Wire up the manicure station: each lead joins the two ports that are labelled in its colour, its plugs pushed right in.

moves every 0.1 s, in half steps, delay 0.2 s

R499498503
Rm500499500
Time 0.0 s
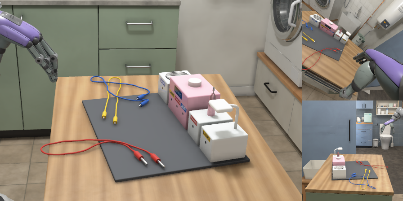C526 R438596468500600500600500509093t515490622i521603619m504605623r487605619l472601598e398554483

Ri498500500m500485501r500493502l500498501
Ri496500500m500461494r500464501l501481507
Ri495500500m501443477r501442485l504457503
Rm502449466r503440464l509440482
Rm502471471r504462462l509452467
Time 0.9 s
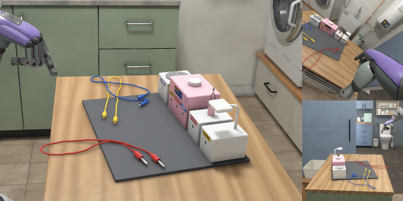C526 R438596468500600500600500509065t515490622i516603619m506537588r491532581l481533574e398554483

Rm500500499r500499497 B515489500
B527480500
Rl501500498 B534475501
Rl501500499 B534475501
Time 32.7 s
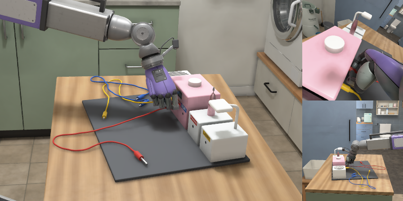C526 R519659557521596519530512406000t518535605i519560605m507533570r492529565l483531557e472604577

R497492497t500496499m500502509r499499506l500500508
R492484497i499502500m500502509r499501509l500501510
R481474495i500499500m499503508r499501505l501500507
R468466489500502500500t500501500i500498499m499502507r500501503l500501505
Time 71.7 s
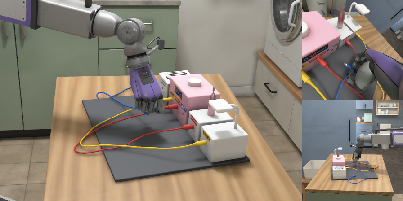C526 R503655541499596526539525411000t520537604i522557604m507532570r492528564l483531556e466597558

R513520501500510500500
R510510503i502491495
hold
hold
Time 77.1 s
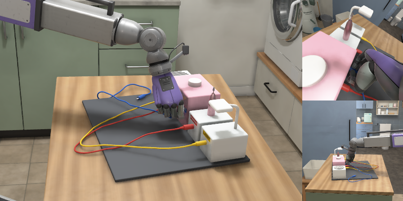C526 R522659546517596523527518405000t517538604i519557604m507532570r492529564l483531557e478604565

R509500501517500504500
hold
hold
R507498502501500502500
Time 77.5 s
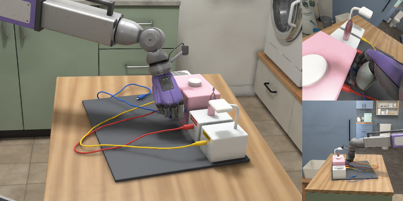C526 R522660546517595528527523406000t516538605i519557604m507532570r492529564l483531557e479603563

Rt506521482i504484489
hold
R504498500t504512492i502491495
R499498498t500500501i501500500r500500499l499500500
R497500497t500499500i500501500r499500500l499500500
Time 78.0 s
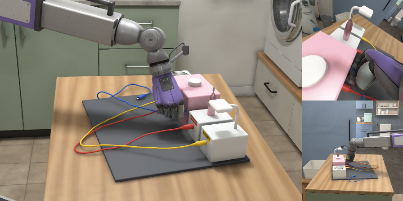C526 R522660546516595528527524407000t516538605i519557604m507532570r492529564l483531557e479603563

R497500499r500500501l501500500
Rt500499499i499501500r500500501l501500500
Rt500498500i499501501r501500500
Rt500495499i499505501m500500501l500500501
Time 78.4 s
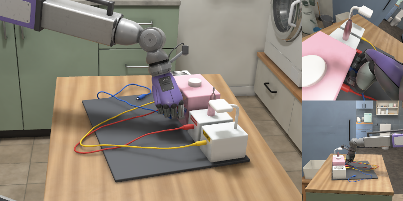C526 R522659546516595528527524407000t516536605i519558604m507532570r492529565l483531556e479603563

Rt500492500i498510501m500502505r499501504l500501505
R497494499t501495500m500502507r499501506l500500505
R495488498t501498500i500503500m500502512l500501509
R485478495i500499500m500501507r500501503l500500505
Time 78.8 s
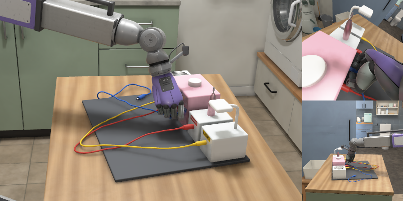C526 R522659546516595528527524407006t517529605i518567605m507534574r492530569l483531560e479602563

R471466492m500502505r500501503l500500506
R458464491500494500500m500501503r499501503l500500505
R450470493498482501500m500501503r499501503
R451480500498468501500r500501503
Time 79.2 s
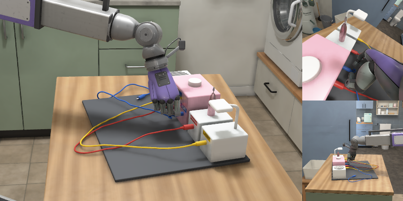C526 R516654544515595528528523407006t517529604i518566605m507535583r492531574l482531567e473598561

R457490506499454503500m499501503r500500502l500501502
R462498513497442503500
R466500517496436501500
R467502519496436501500m500500501l500501501
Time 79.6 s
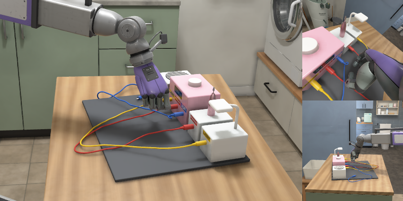C526 R507652546505595530555522420006t517530604i518566605m506536586r491532578l482531570e462595559

R467502519496436501500
R469502520496434501500
R474502521498434501500
R479504523498434501500
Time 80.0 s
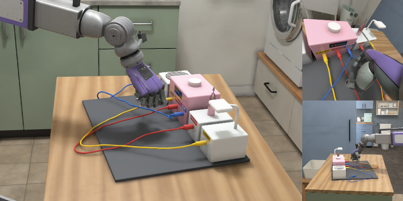C526 R500652550491596525585521452006t517530604i518566605m506536587r491531578l481532570e456596555

R484504525497434499500
R487502528497434499500
R492502529497436499500
R492504529497434499500
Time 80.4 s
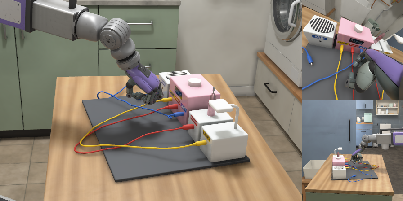C526 R496653555481597516598520496006t517530604i518566605m506536587r491531578l481532570e455596553

R492504529497434499500
R492504529497434499500
R492502529497436499500
R490502530497436499500
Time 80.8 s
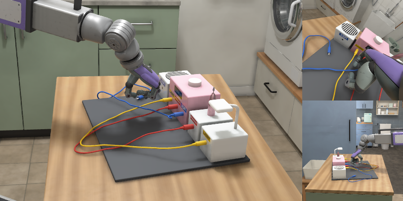C526 R495654560478597503589519541006t517530604i518566605m506536587r491531578l481532570e459597553

R490502530499434498500
R491504531499434496500
R490504530499436496500
R490502530499436498500
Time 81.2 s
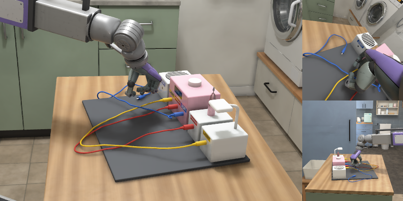C526 R493655566481598491561519577006t517530604i518566605m506536587r491531578l481532570e465598555

R490502530499434498500
R493504531501436497500
R495504532501436497500
R502502533503436497500
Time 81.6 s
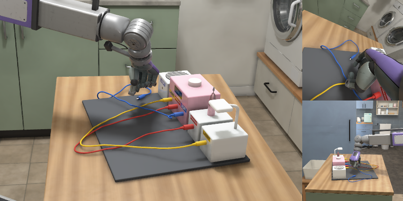C526 R492656572490598484520518596006t517530604i518566605m506536587r491531578l481532570e471598560

R507502534503436497500
R509502535504436499500
R510502537504436499500
R513502538506436498500
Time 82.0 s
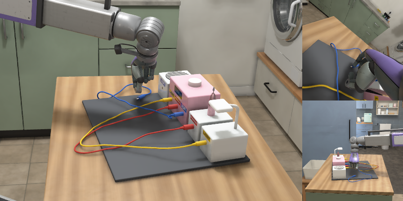C526 R493656580500599483475517595006t517530604i518566605m506536587r491531578l481532570e479599568

R513504538506436500500
R510508532506440500500
R508512527507450502500
R505516519506466504500
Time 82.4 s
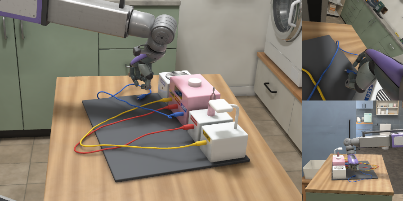C526 R496658587508599489435513575006t517530604i518566605m506536587r491531578l481532570e488601578

R504516509504482505500
R501512504
hold
R497500499502500499500
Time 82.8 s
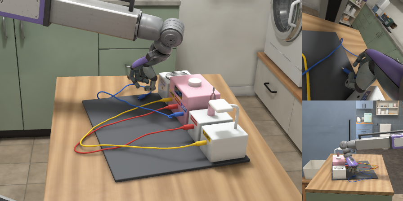C526 R497661590507600494423509563006t517530604i518566605m506536587r491531578l481532570e493605581

hold
R497498499500500500500
hold
hold
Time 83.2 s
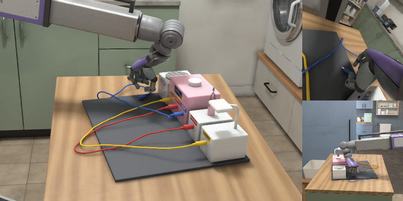C526 R497661590507600494423509563006t517530604i518566605m506536587r491531578l481532570e493605581

hold
R500508500498490501500
R501518502495478504500
R501528502491470505500
R501530502491468505500
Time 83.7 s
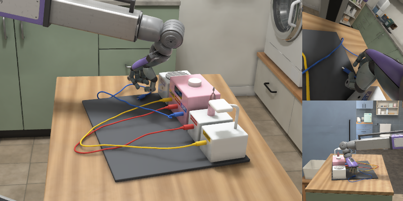C526 R497663591507600493420509559006t517530604i518566605m506536587r491531578l481532570e494607583

R500524500494478502500
R500514500498488501500
hold
hold
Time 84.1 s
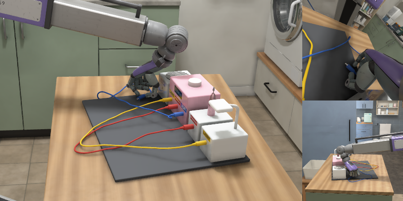C526 R498668591505599490410509543006t517530604i518566605m506536587r491531578l481532570e497611588

hold
Rt500504500i500497500
Rt500505500i500496500
Ri501496500
Rt500503500i501496500
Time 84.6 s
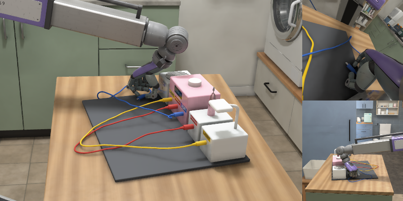C526 R498668591505599490410509542001t517533604i518563604m506536587r491531578l481532570e497612589

Ri501496500
Ri500495499
Rt500498499i499499499
Rt501503497i501496498m500500498r500499498l501500499
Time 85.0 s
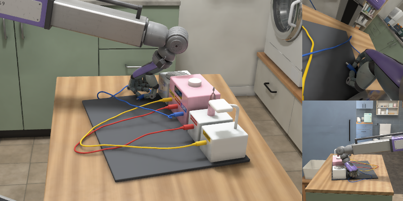C526 R498669591505599490410509542000t517535605i519559604m506536587r491531578l481532570e497612589

Rt501509495i501493496m500498496r500499496l502499496
Rt501511494i502490494m500498496r500499496
Rm500498496r500499496l502500496
R496494495499500498500t501512494i502490494m500498496r500499496l502500496
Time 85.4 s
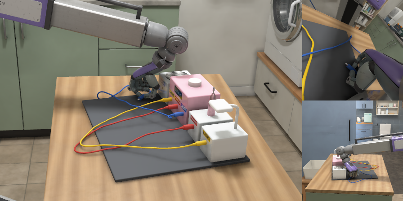C526 R498669591505599490410509542000t517536603i519557603m506535583r491531575l482531567e497612588

R493486492496500495500i502490494m500499496r500499496l501500496
R488476490495500491500m500499496r500499496l501499496
R483466489496504489500t502511493m501499496r500499496l500499496
R480454488495508487500m501499496r500499496l500500496
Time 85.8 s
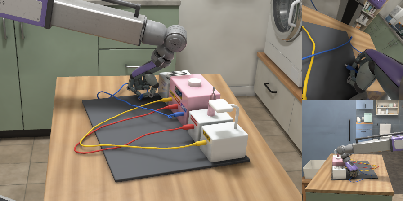C526 R496666589509599487411514542000t516537604i521556603m506533578r492529570l483531561e494609588

R483452489494520490500m500499496r500499496
R488456492496534495500m500499496r500500496
R493462494499548498500
R496466495499558498500t503511492m500500497r500500497l501500499
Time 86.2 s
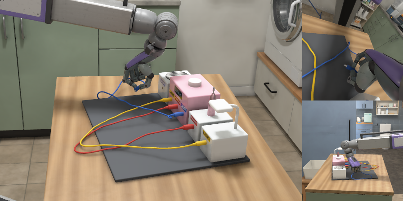C526 R494657587513598483418520554000t517537604i521556603m507532574r492528567l483531558e487600586

R497468493500562500500
R498470494500562500500
R498472494502562499500
R496470495502562499500
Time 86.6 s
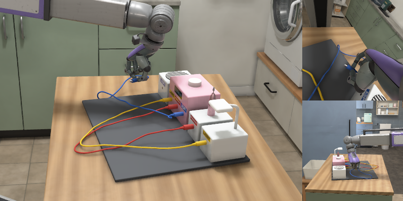C526 R493651586505597478449521583000t517537604i521556603m507532571r492528565l483531556e484594579

R496474495502562499500
R495482493500562500500
R496488495500562500500
R496494495502562499500
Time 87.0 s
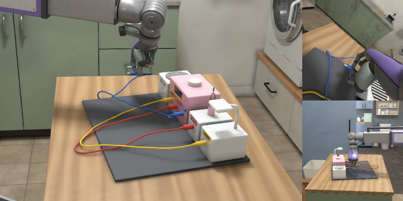C526 R493646585495598479491521597000t517537604i521556603m507532571r492528565l483531556e477590573

R495498493502562499500
R495498493502562499500
R496498495499562498500
R496498495499562498500
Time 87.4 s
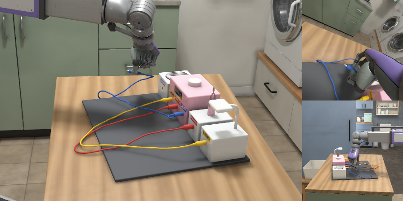C526 R492645585486598484535520592000t517537604i521556603m507532571r492528565l483531556e468590571

R496498495500564500500
R496498495502564499500t503512492i500491495m500501499r500501498
R494500496499562498500
R494500496499562498500
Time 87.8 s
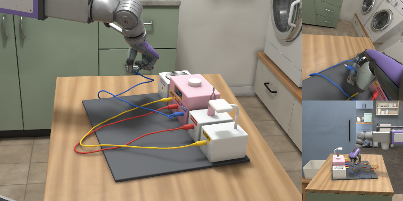C526 R491645584480598492571520567000t518537604i522556603m507532571r492528565l483531556e459589572

R494498496499562498500
R494498496499562498500
R494498496499562498500
R495498498499562498500
